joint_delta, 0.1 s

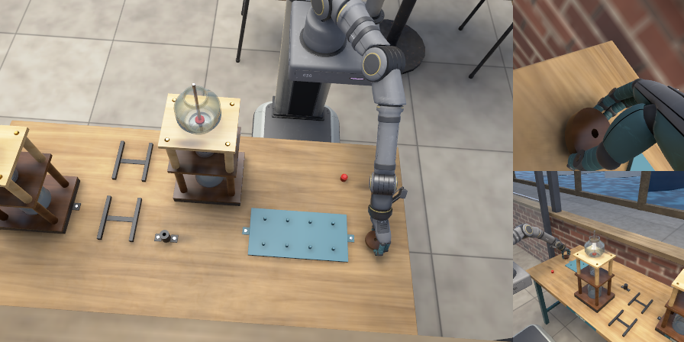R joints -31 83 -24 54 49 12 -20, 643 193 26, 0 0 -100, 98 17 0, 51, tips 13 4 105, 18 68 105, 3 69 105. Torso joints 577. Base. Camera 1024 -179 1206, -45 0 -90, -6 100 3

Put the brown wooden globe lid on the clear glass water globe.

R509419525581491495462485t501520499i499487498m501493499 B500500500
